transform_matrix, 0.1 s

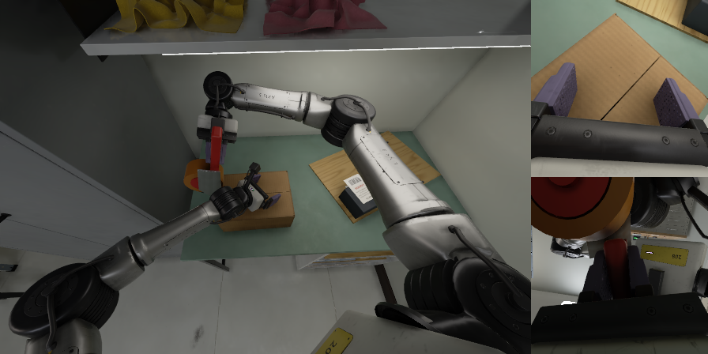R 517 -116 332, -59 59 -55, -54 -80 -27, 22. L 445 -227 147, 4 -84 -54, -100 -5 0, 94. Base. Camera 215 -43 698, 41 -33 -85, -62 -78 0
right matrix: 0.592 -0.544 -0.594 0.517 -0.140 -0.796 0.589 -0.116 -0.794 -0.266 -0.547 0.332; gripper: 0.022
left matrix: 0.027 -0.999 0.042 0.445 -0.538 -0.050 -0.841 -0.227 0.842 0.000 -0.539 0.147; gripper: 0.094
base: 0.000 0.000 0.000

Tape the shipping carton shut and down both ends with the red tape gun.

right matrix: 0.598 -0.543 -0.590 0.510 -0.133 -0.793 0.595 -0.125 -0.791 -0.277 -0.546 0.326; gripper: 0.000
left matrix: 0.027 -0.999 0.042 0.443 -0.548 -0.050 -0.835 -0.224 0.836 0.000 -0.549 0.141
